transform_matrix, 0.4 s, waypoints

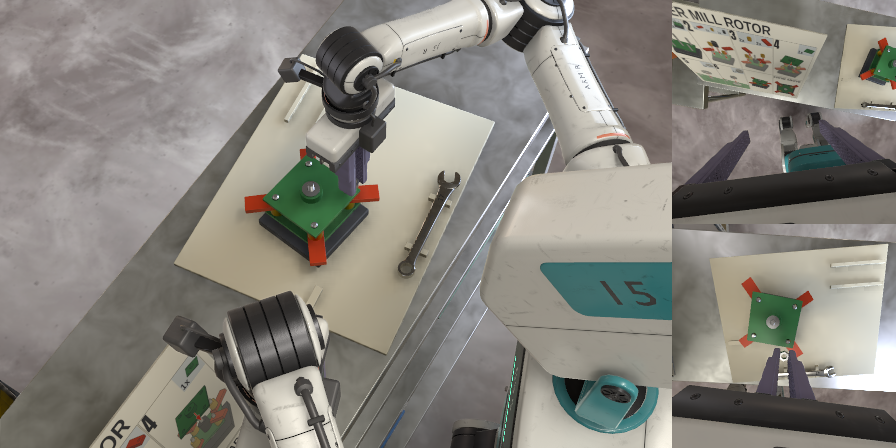R 396 -310 139, -1 0 -100, -41 -91 0, 15. L 353 118 346, 0 0 -100, 0 -100 0, 128. Base. Camera 235 343 1221, 14 -47 -87, -97 -23 -3
right matrix: 0.911 -0.412 -0.006 0.396 -0.412 -0.911 0.004 -0.310 -0.007 -0.001 -1.000 0.139; gripper: 0.015
left matrix: 1.000 -0.001 0.000 0.353 -0.001 -1.000 -0.001 0.118 0.000 0.001 -1.000 0.346; gripper: 0.128
base: 0.000 0.000 0.000

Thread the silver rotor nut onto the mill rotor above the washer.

right matrix: 0.998 0.066 0.002 0.454 0.066 -0.998 0.002 -0.305 0.002 -0.002 -1.000 0.136; gripper: 0.009
left matrix: 1.000 -0.001 -0.001 0.353 -0.001 -1.000 -0.001 0.118 -0.001 0.001 -1.000 0.346
